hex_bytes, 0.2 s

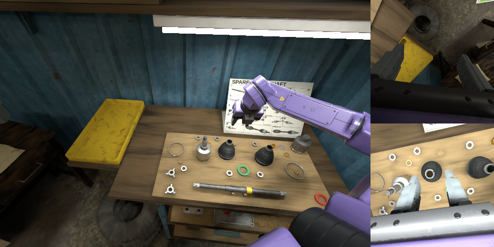R 223 469 479, 4 93 36, 99 0 -10, 44. L -416 222 225, 0 100 0, -92 0 -40, 94. Base. Head -23 45. Camera 713, 0 71 71, 100 0 0

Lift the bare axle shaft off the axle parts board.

7D28048148097CA78F8F580B7DD82781F84C7C7572800800800800800
